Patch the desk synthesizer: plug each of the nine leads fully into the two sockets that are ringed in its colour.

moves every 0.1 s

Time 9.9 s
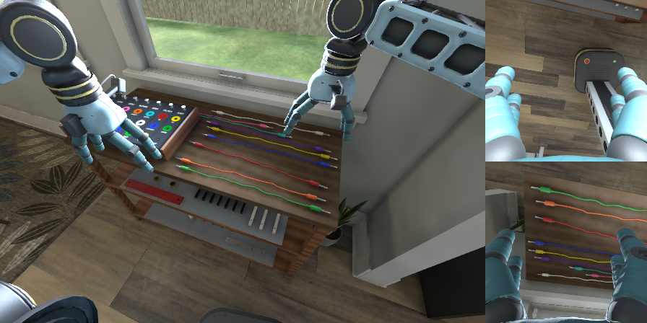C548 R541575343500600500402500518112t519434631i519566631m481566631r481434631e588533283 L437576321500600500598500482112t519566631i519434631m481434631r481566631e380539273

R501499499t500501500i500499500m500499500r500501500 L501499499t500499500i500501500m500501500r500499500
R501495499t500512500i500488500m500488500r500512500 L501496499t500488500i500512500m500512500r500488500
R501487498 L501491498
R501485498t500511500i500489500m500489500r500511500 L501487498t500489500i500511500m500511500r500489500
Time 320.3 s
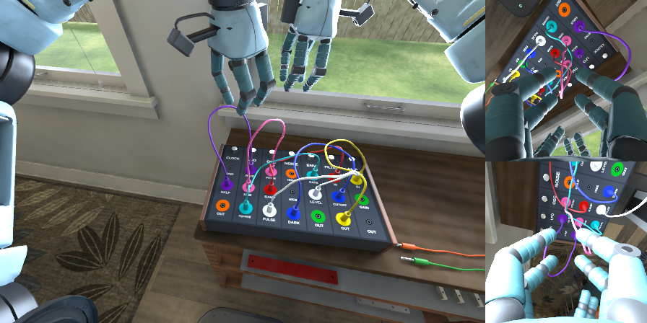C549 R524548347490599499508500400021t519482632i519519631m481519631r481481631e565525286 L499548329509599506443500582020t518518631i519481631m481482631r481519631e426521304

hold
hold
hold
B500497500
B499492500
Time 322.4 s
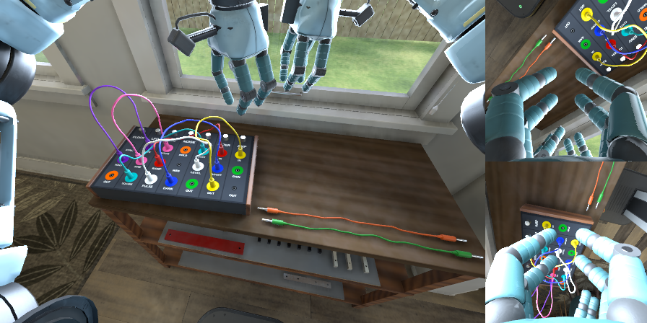C549 R524548347490599499508500400021t519482632i519519631m481519631r481481631e561525288 L499548329508599506443500582020t518518631i519481631m481482631r481519631e422520305

B492430500
B492432500
B492435499
B493439499
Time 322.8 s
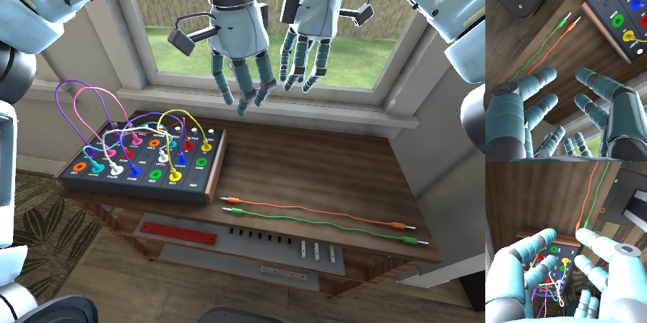C548 R524548347490599499508500400021t519482632i519519631m481519631r481481631e562525288 L499548329508599506443500582020t518518631i519481631m481482631r481519631e422520305

B493442500
B494446500
B494451500
B495457500
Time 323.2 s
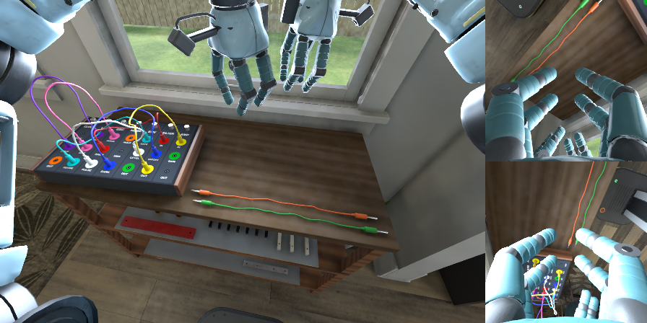C549 R524548347489599499508500400021t519482632i519519631m481519631r481481631e562525287 L499548329508599506443500582020t518518631i519481631m481482631r481519631e423520305

B496463500
B497470500
B497476500
B498483500
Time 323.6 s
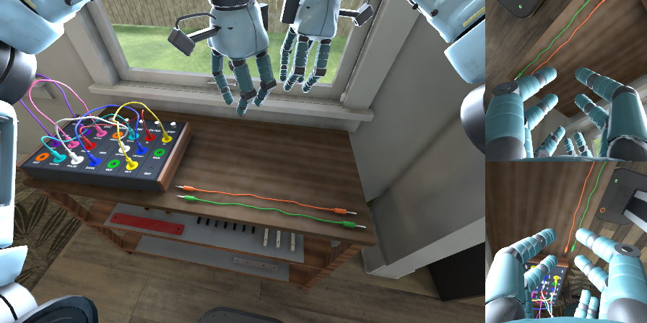C549 R524548347489599499508500400021t519482632i519519631m481519631r481481631e564525287 L499548329508599506443500582020t518518631i519481631m481482631r481519631e425520304

B499489500
hold
hold
hold
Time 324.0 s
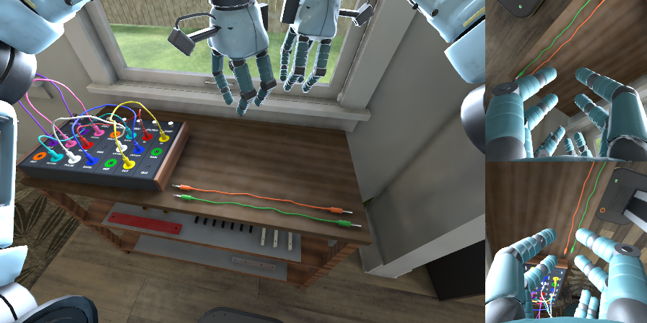C549 R524548347490599499508500400021t519482632i519519631m481519631r481481631e565525286 L499548329508599506443500582020t518518631i519481631m481482631r481519631e426520304

hold
hold
hold
hold
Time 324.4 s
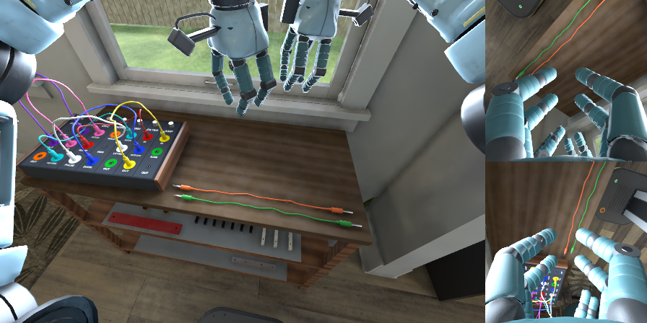C549 R524548347490599499508500400021t519482632i519519631m481519631r481481631e565525287 L499548329508599506443500582020t518518631i519481631m481482631r481519631e426520304

hold
R501501498500500499500 L499501499500501500500t500502500i500498500m500498500r500501500
R505509493501499496500t500498500i500502500m500502500r500498500 L495505499500505502500t500505500i500496500m500496500r500504500
R511520487502498491500e522499496 L489512500501510505500
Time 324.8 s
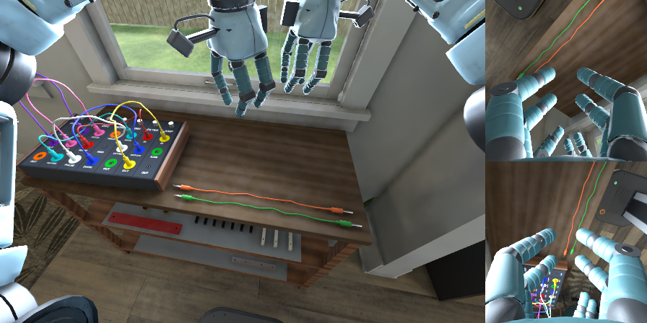C549 R525550346492600499509500400023t519481632i519520631m481519631r481481631e566525286 L498549329508600506445499583025t518521631i519479631m481479631r481521631e426521304

R520537477504497483500e535495490 L480522501501518509500
R528552468504496476500e539494486 L473532502502526512500r500501500e485510501
R534564461505496470500 L466539502501532515500m500499500e481509498
R537570458505495468500 L461543502502536517500e479510498
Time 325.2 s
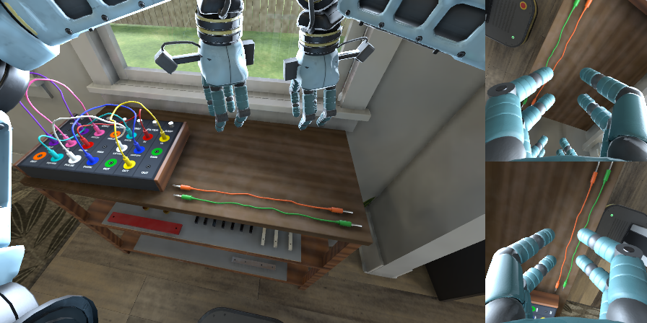C549 R534566337519598505513503401025t519480632i519521631m481520631r481479631e578523283 L489559330496600507471492596029t518523631i519478631m481478631r481523631e421523304

R538573456505494466500 L459545502501537518500e478514499
R538574456505494466500 L459546502502538518500e477517499
R538574456506494466500e498501501 L459547503502538518500e476519498
R538574457506494466500e486503507 L459547503502538518500e475519496
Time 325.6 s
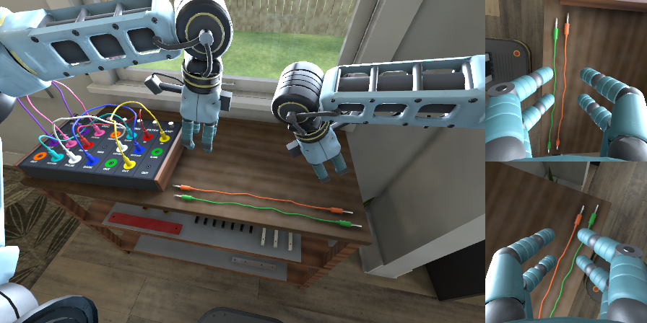C549 R547591323553584514521503402025t519480632i519521631m481521631r481479631e584525281 L475575332481597515516488598029t518523631i519478631m481477631r481523631e413529303

R538571458506494466500 L459547502501538518500
R536568460505495468500 L459546501501538518500
R530555467504496474500 L461545501501537517500
R522541475503496481500 L464541501502534516500
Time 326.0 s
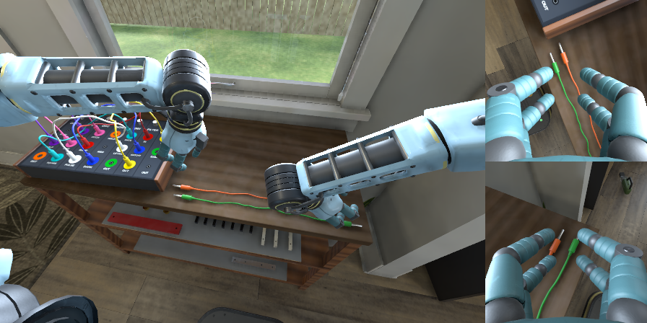C549 R559611311577560522527501404025t519480632i519521631m481521631r481479631e577529286 L462590333471592526556494582029t518523631i519478631m481477631r481523631e405535301

R513524485502498489500 L471533500502528513500
L478524500501521510500
L488514499
hold
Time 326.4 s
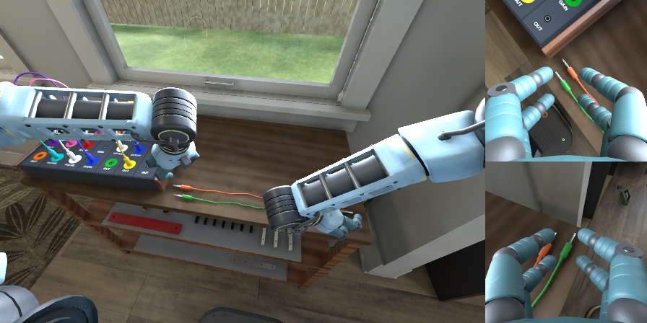C548 R562615309581555523528500404025t519480632i519521631m481521631r481479631e573533289 L455598334469589534574500568029t518523631i519478631m481477631r481523631e399540298

L499502499500502501500
hold
hold
hold
R507507501502500495500
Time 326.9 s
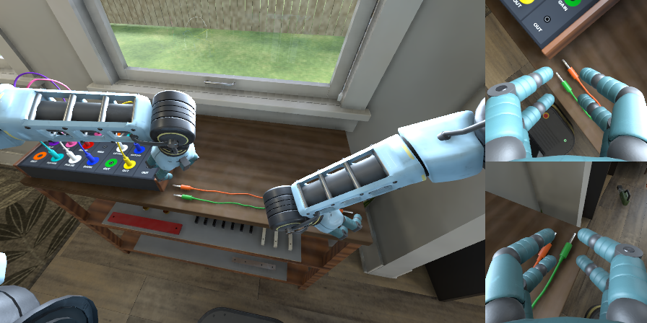C548 R562615309580555523528500404025t519480632i519521631m481521631r481479631e573533289 L455598334469588535574500567029t518523631i519478631m481477631r481523631e398540298

R514516503503501490500
R521527505505502484500
R523534506505503482500
R518534505504502486500
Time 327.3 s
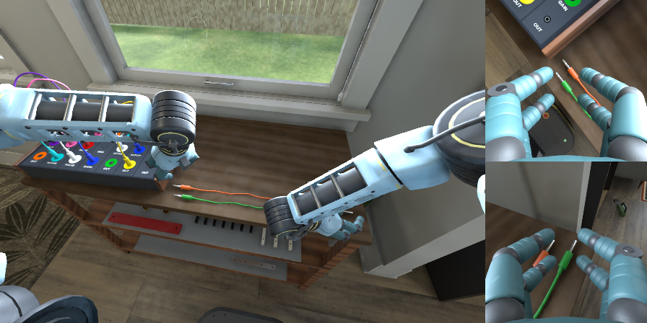C548 R567622311588541523525500403025t519480632i519521631m481521631r481479631e568541292 L455598334469588535574500567029t518523631i519478631m481477631r481523631e398540298

R511529502503501491500
R505519500
hold
hold
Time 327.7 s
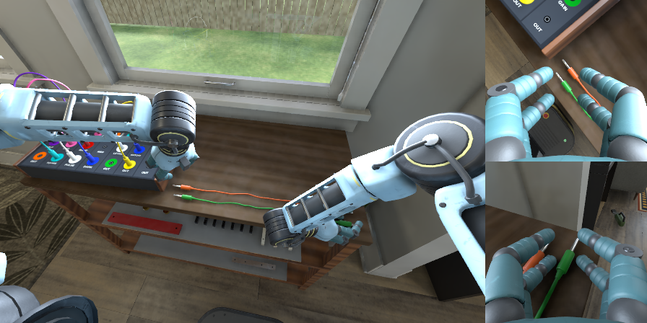C549 R570630311591533523524500403025t519480632i519521631m481521631r481479631e564549293 L455598334469588535574500567029t518523631i519478631m481477631r481523631e398540297

hold
hold
Rt500507500i500494500m500494500r500505500
hold
Rt500507500r500505500
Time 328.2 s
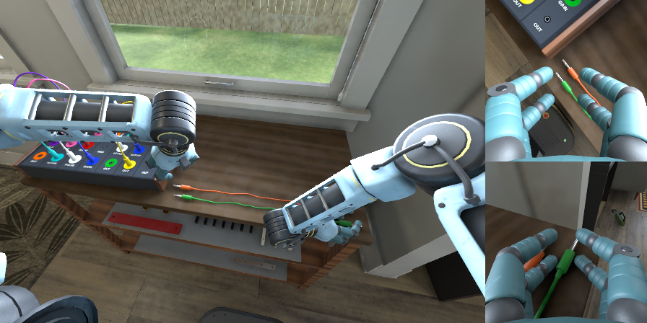C548 R570630311591534523525500403017t519484632i519517631m481517631r481482631e564549293 L455598334469588535574500567029t518523631i519478631m481477631r481523631e398540298

Rt500507500i500494500m500494500r500505500
Rt500507500i500494500m500494500r500505500
Rt500507500i500494500m500497500r500501500
Rt500506499i500494499m500499499
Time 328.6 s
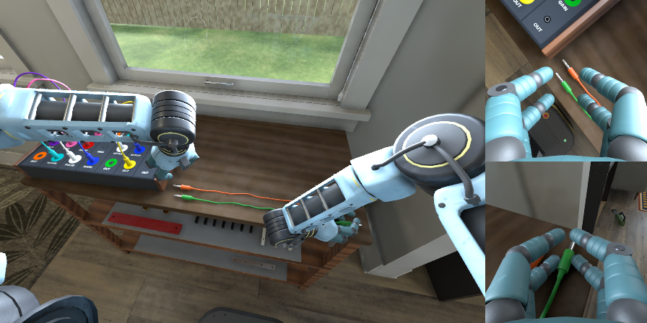C548 R570630311591534523525500403002t519492632i519511631m481514632r481485632e564549293 L455598334469588535574500567029t518523631i519478631m481477631r481523631e398540298

Ri500494500m500500499
Ri500495500
Rt500505498i500493497m500490497r500509497
Rt500504498i500496497m500492498r500507498
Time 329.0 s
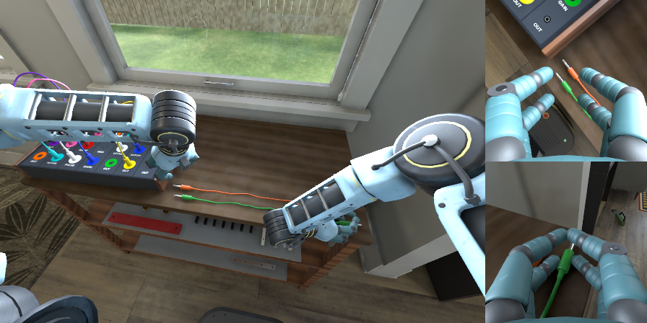C548 R570630311591534523525500403000t519495631i519508632m481514631r481485631e564549293 L455598334469588534574500567029t518523631i519478631m481477631r481523631e398540297

Ri500496497r500507498
Rt500504498
hold
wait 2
R501499499
